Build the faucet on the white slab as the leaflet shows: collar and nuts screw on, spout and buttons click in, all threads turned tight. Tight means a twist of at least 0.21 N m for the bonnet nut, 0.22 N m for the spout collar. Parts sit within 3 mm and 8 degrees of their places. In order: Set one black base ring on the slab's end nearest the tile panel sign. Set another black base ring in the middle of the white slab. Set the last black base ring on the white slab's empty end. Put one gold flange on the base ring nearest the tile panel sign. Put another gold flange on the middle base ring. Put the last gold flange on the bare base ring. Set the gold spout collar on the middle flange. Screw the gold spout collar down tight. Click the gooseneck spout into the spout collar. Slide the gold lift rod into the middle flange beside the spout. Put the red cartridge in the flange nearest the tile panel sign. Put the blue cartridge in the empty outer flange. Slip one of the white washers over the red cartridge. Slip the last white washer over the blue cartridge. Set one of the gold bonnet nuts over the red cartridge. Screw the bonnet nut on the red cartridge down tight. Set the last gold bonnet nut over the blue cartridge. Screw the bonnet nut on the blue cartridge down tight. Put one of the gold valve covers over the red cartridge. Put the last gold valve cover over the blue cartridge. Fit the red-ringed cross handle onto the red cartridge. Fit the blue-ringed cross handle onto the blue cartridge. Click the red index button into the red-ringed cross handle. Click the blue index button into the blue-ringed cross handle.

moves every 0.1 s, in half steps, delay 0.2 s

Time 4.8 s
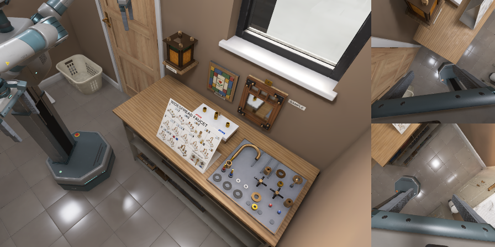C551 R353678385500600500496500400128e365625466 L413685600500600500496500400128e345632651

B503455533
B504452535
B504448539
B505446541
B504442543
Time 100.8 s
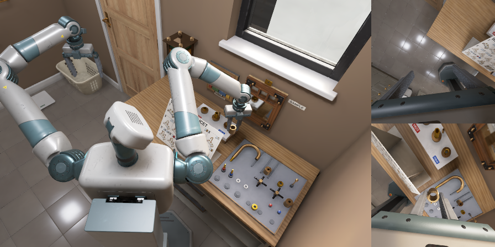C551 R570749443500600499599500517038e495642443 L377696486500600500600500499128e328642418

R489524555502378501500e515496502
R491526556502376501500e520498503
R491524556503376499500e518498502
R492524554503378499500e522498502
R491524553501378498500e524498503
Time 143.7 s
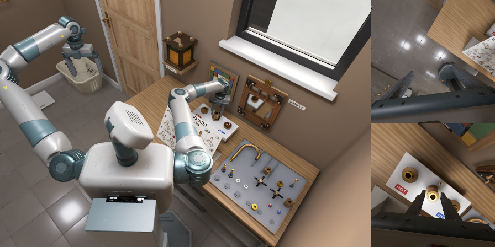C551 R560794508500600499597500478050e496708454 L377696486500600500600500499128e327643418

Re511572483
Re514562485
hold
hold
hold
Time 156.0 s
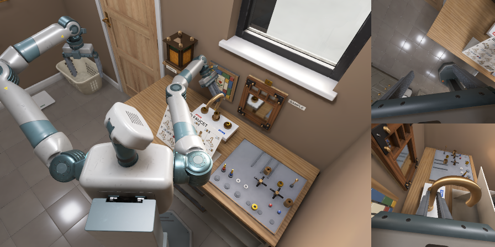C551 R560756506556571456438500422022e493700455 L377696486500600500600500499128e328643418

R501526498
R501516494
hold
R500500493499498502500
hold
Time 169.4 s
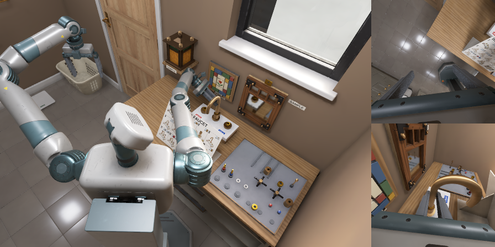C551 R559769508573553457450499414022e500717454 L377696486500600500600500499128e328643418

hold
hold
hold
R504510493503498507500
R505518492505498510500
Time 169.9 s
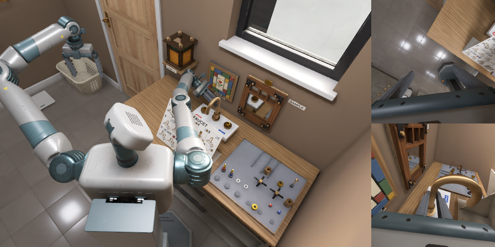C551 R559769508573552457450500414022e500717454 L377696486500600500600500499128e328643418

R506524490507498511500
R505530492506500513500
hold
R506530494
hold
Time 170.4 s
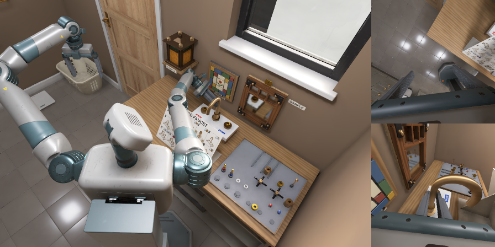C551 R559769508572556459450501413022e495716453 L377696485500600500600500499128e328643418

R507528493
hold
hold
R503512495497500501500
R502500497496500495500
R502494497494500494500
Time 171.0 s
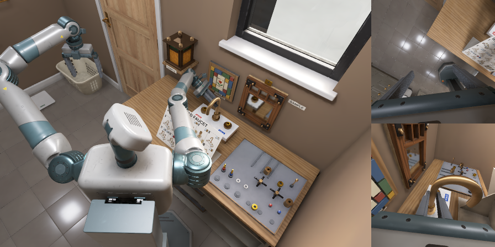C551 R559770508572556459450500413022e496716453 L377696486500600500600500499128e328643418

R502492497
hold
hold
hold
hold
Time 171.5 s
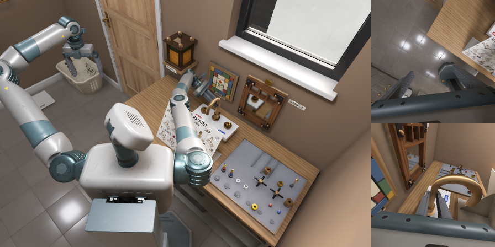C551 R559770508573554457450500414022e498717453 L377696486500600500600500499128e328643418

R503492495500498500512
hold
hold
hold
R499498494499500502500
R483490504505500510500
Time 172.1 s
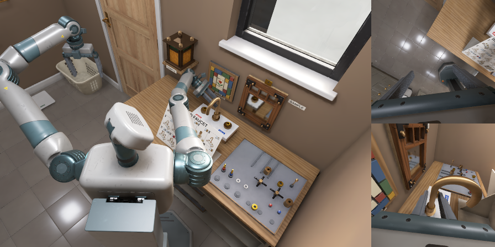C551 R559769508573554458450500413034e496716453 L377696486500600500600500499128e328643418

R465480514512500522500
R453472523517500529500
R449470522517500529500
R463478517512500522500
hold
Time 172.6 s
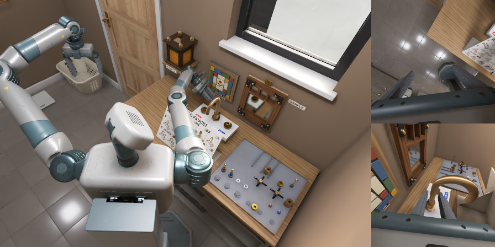C551 R555767511568561460450499413034e494712454 L377696486500600500600500499128e328643418

R496496500
hold
hold
hold
R501468494502500501495
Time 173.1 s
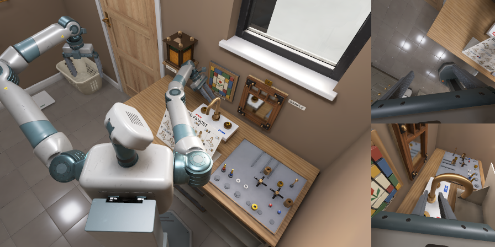C551 R550764513562570464450499413034e492707454 L377696486500600500600500499128e328643418

R504438493502502501500
R512402484506506509500
R523384470511514516500
R538378451518522528500
R550388435525530535500e493384496
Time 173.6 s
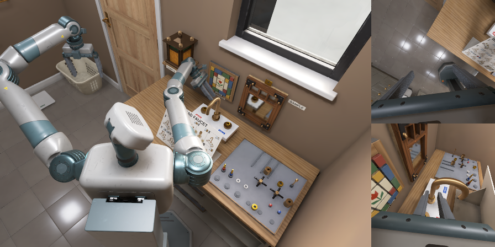C551 R550757513561570464450500414029e489703454 L377696486500600500600500499128e328643418

R564424420535540546500e509386496
R573464409547548553500
R582504403554554553500
R587528401558560550500
R589540402556570539500
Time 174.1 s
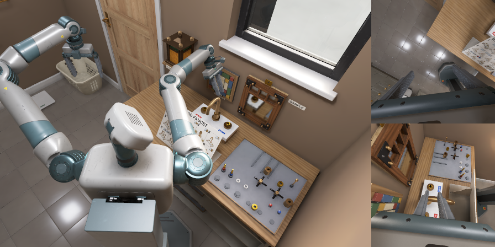C551 R560739501534589469433500426029e486681453 L377696486500600500600500499128e328643418

R590542405549582528500
R588540409534598514500
R584538411518610504500
R582536414506618501500
R579534415500622500500
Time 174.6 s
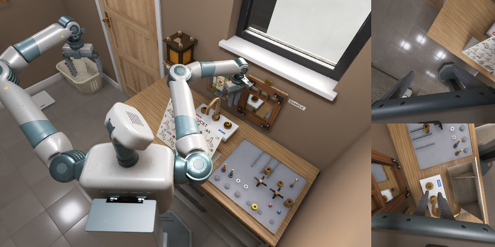C551 R578746481500600499403500474029e499670454 L377696486500600500600500499128e328643418

R579534415498622499500
R578534417498622499500
R579534415498622499500
R578534417500624500500
R579534415500624500500
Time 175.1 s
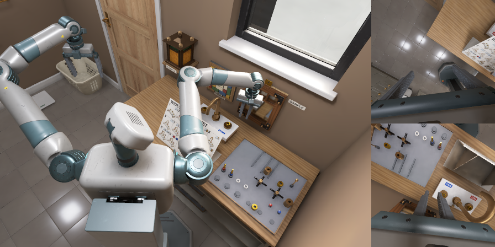C551 R594753465500600500416500554029e512676456 L377696486500600500600500499128e328643418

R580534418500624500500e579530502
R580534418498624499500e581528499
R578534417498624499500
R578534417498622499500
R578534417501622498500
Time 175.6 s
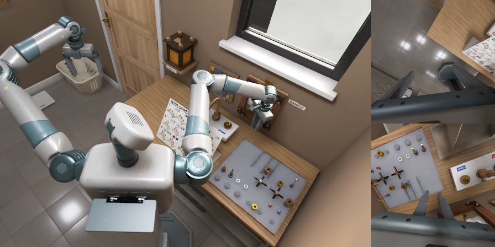C551 R609760449499600500485500599029e528682456 L377696486500600500600500499128e328643418

R578534417501622498500
R579534415501624498500
R578534417500624500500
R578534417498624499500
R578534417498624499500
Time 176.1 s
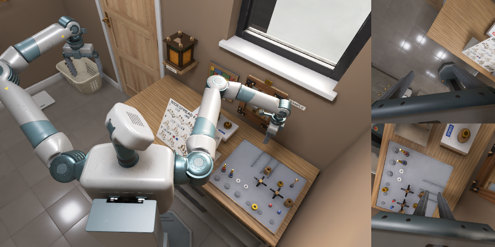C551 R624768432500600500563500577029e546688453 L378696486500600500600500499128e328644418

R578534417498624499500
R576532416500624500500
R576532416501622498500
R576532416501622498500
R577532418501624498500
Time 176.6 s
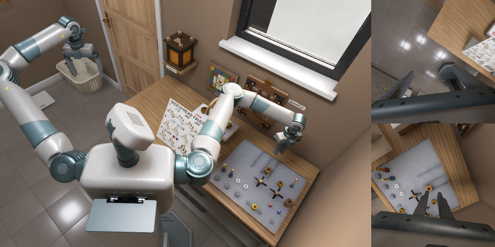C551 R638774418499600500599501512029e561693448 L378696486500600500600500499128e328644418

R575534417500624500500
R577532418500624500500
R575528417501624498500
R573528421499618497500
R557536434499596497500
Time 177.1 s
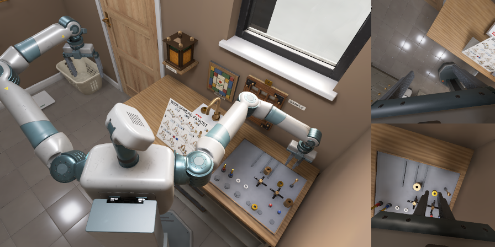C551 R653781402499600500576501434029e579697437 L378696486500600500600500499128e328644418

R540544454501566498500
R521544473501538498500
R510534487
R501520494
hold
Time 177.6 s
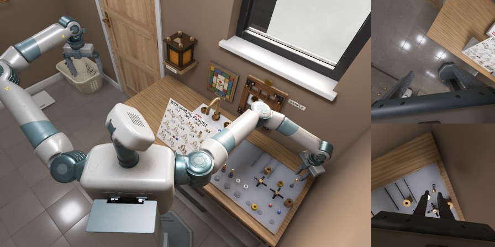C551 R664789390500600500525500403029e590702427 L378696486500600500600500499128e328644418

R498502499500500500500
R498498499
hold
hold
hold
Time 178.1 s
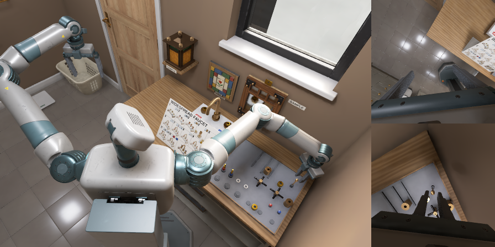C551 R664792390500600500522500402029e591704426 L378696486500600500600500499128e328644418

hold
R494496501
R493498503
hold
hold
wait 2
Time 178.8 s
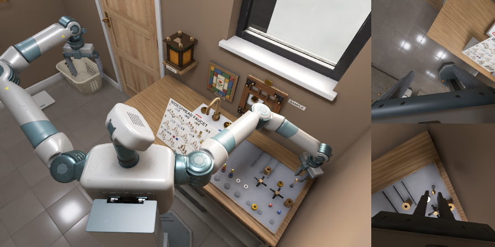C551 R664792390500600500522500402029e591704427 L378696486500600500600500499128e328644418

R497512498 Le501494506
R497526498
R497538498
R498538499
R498526499
R498512499
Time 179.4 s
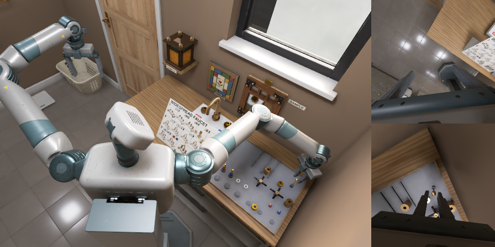C551 R664796390500600500522500402029e591705426 L378696486500600500600500499128e328643418

hold
hold
hold
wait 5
R498498499500500500471
hold
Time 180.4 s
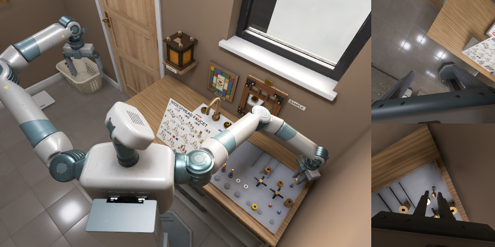C551 R664799390500600500522500402029e591707426 L378696486500600500600500499128e328643418

hold
hold
R498486499
R498460499
R492436505500498500500
R483424515501494498500
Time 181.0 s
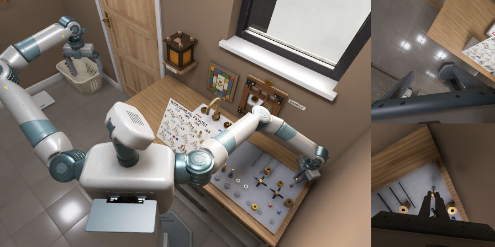C551 R664798390500600500522500402013e591707426 L378696486500600500600500499128e328643418

R467430538503488499500
R444448567502482501500
R425466590500474500500
R414476604499470502500
R408478610500468500500
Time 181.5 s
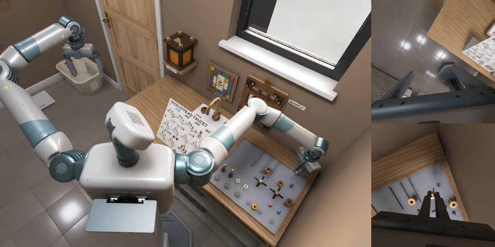C551 R659786397500600501528501404013e586699431 L378696486500600500600500499128e328643418

R407476612499468502500
R407474612500468500500
R406474613500468500500
R407474614500468500500
R407476614500466500500
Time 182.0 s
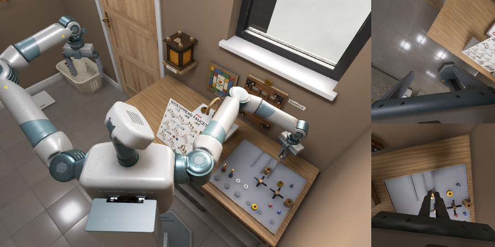C551 R641782419500600500548500412013e566695445 L378696486500600500600500499128e328643418

R407476614499466502500
R409476613501466503500
R409474613502468501500
R409474613502468501500
R406476613500468500500
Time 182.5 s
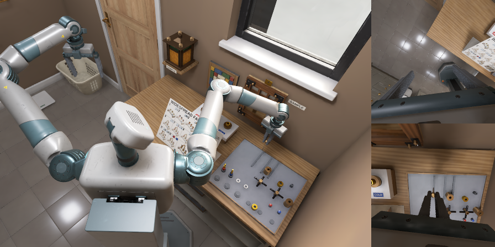C551 R623778443500600500567500426013e544691454 L378696486500600500600500499128e328643418

R406476613500468500500
R407476614500468500500
R409476613502468501500
R409476613502466501500
R409476613502466501500
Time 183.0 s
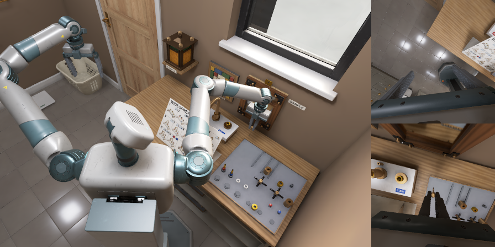C551 R606773466500600500581499442013e524688457 L377696486500600500600500499128e328643418

R409476613502466501500
R409476613502468501500
R409476613500468500500
R409476613500468500500
R410482614502468501500
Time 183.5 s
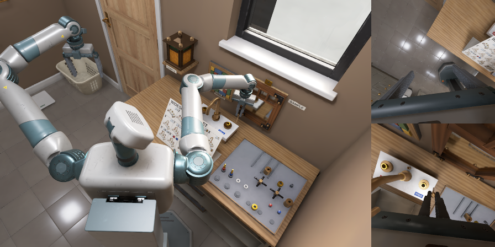C551 R588769488500600500592500462013e511687457 L377696486500600500600500499128e327643418

R411496612502468501500
R419518600502470501500
R436544580502476501500
R457558553502484501500
R478558528
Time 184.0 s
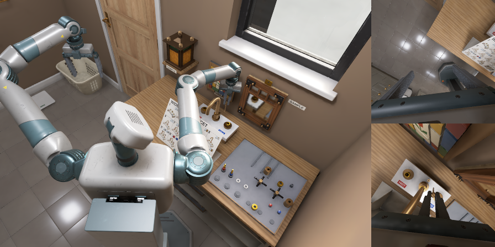C551 R571768511500600499598499482013e505688457 L377696486500600500600500499128e327643418

R492544509
R497524501
hold
hold
hold
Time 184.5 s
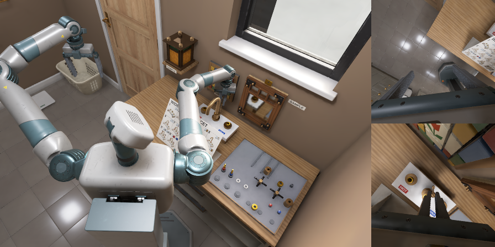C551 R566777516500600500599500487013e506694457 L377696486500600500600500499128e327643418

hold
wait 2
R505500496
R508500495
hold
hold
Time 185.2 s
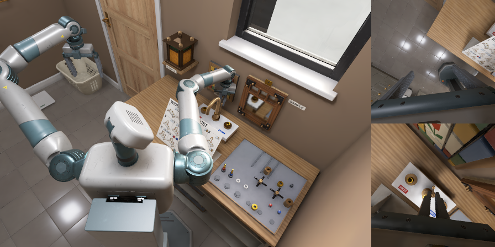C551 R566777516500600500599500487013e506694457 L377696486500600500600500499128e327643418

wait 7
R499498497
R498500496
R498502496
R498504496
R500508496
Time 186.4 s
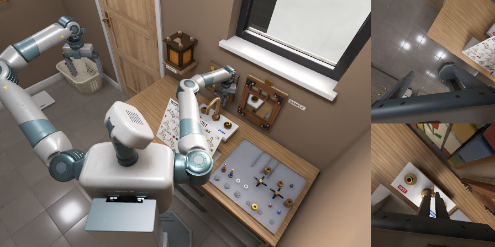C551 R567778516500600500599500487013e506695457 L377696486500600500600500499128e327643418

R500508496
R502506497
hold
hold
hold
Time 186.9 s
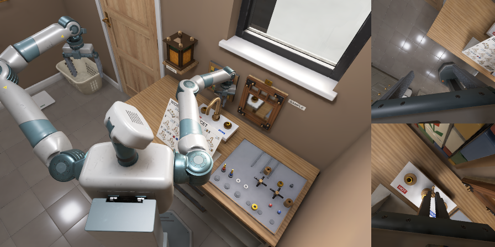C551 R567779516500600500599500487013e506695457 L377696486500600500600500499128e327643418

R501516498
R502530497
R500532496
R502520497
hold
hold
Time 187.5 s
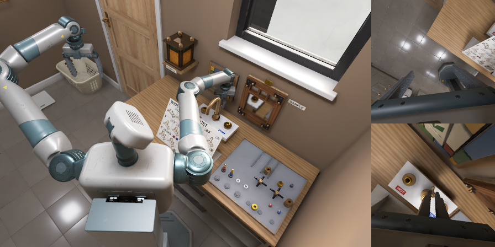C551 R567783516500600500599500487013e507698457 L377696486500600500600500499128e327643418

hold
hold
R501500498500500500514
hold
hold
hold
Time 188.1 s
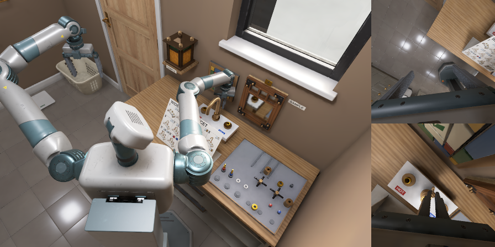C551 R567784516500600500599500487027e507698457 L377696486500600500600500499128e327643418

R500482496
R500456496
R502420497
R504386498
R507364497
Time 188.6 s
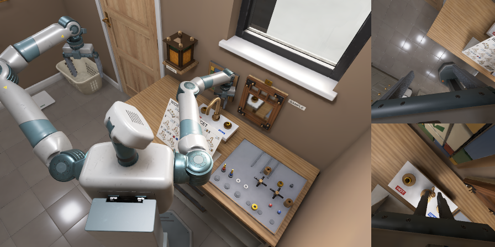C551 R567782516500600500599500487027e507697457 L377696486500600500600500499128e327643418

R509354494e507418497
R512364470e496420495
R515386439e478428491
R519416401499502502500e459442486
R526444375e455456486
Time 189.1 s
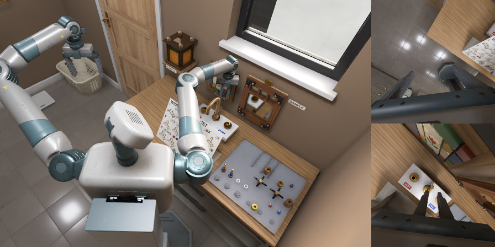C551 R568755514500600500599500487027e504680456 L377696486500600500600500499128e327642418

R531468359500504500500e462464488
R538486352498504499500
R540496348498504499500
R541502347497504501500
R539502347497504501500
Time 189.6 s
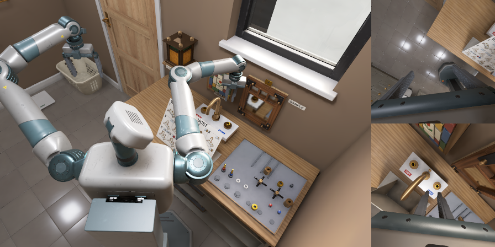C551 R573746490500600501599500485027e496672454 L377696486500600500600500499128e327643418

R532504346497504501500
R525504343498504499500e504486498
R513504343498504499500e502484497
R499504344498504499500e498484496
R487508343497504501500e499488497
